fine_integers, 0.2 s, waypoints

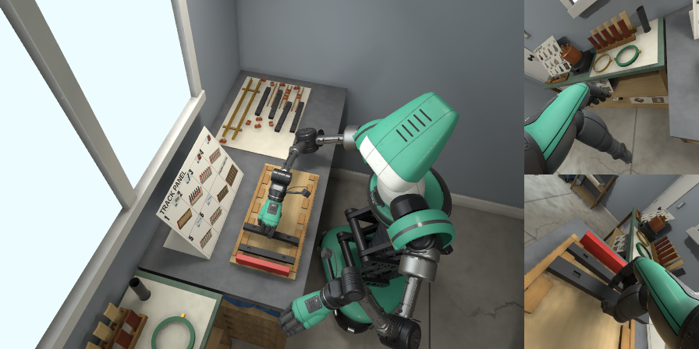R 548 40 867, 15 12 -98, 39 90 17, 11, tips 15 29 124, 16 63 125, 7 45 62, -10 42 56, -22 42 51. L 515 386 1026, 1 -1 -100, -99 -17 -1, 96, tips 15 12 123, 21 -106 124, 4 -106 125, -13 -107 122, -28 -104 102. Base. Camera 662 646 2046, -8 -60 -80, -99 14 0
54750,3953,86655,6276,29492,2302,1078,1510,2851,12375,1580,6322,12503,681,4537,6232,-998,4206,5601,-2188,4185,5082,51501,38618,102618,-24025,20218,-194,9600,1509,1199,12309,2110,-10567,12423,397,-10621,12530,-1254,-10690,12154,-2815,-10438,10221,0,0,0

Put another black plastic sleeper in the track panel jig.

54781,3969,85813,6278,29478,2396,0,1571,4215,12005,1687,5119,12156,680,4501,6271,-1045,4157,5662,-2135,4143,5109,51494,38601,102622,-24024,20218,-193,9600,1506,1199,12309,2112,-10567,12423,397,-10621,12530,-1256,-10690,12154,-2816,-10438,10221,6,-3,-1
